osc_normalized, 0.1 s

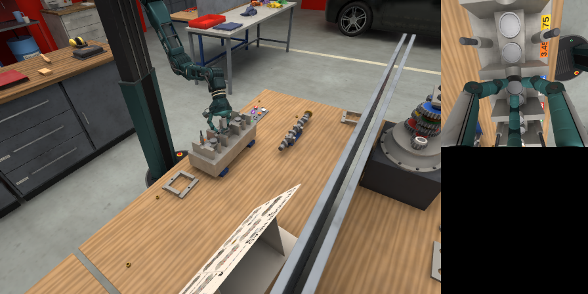R 496 -315 151, -1 -6 -100, -59 81 -4, 27, tips 0 -21 152, 19 11 152, -19 11 152. Base. Camera 791 -1145 799, -26 72 -65, 95 30 -6

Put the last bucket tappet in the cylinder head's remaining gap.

[0.000, 0.000, 0.000, 0.000, 0.000, 0.000, 0.81, 0.000, -0.031, 0.006, 0.031, 0.019, 0.018, -0.038, 0.019, 0.013, 0.000, 0.000, 0.000]
